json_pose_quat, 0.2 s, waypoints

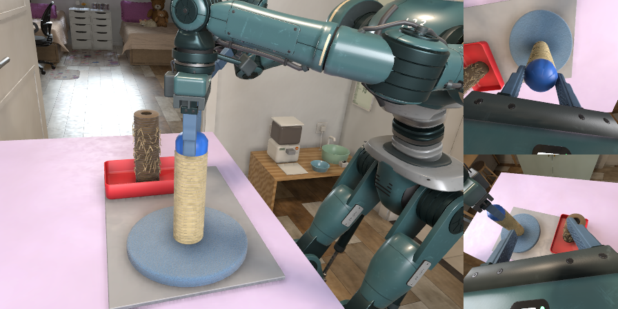R 541 -74 310, 69 36 -63, 46 -89 -1, 90. L 591 124 225, 0 0 -100, 36 93 0, 55. Base. Camera 734 688 466, -33 -85 -41, -94 33 8
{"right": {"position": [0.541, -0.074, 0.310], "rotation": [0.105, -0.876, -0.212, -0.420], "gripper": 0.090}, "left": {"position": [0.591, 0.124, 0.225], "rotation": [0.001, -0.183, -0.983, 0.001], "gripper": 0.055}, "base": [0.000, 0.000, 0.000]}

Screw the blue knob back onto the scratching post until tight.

{"left": {"position": [0.591, 0.124, 0.226], "rotation": [0.001, -0.127, -0.992, -0.004], "gripper": 0.065}}
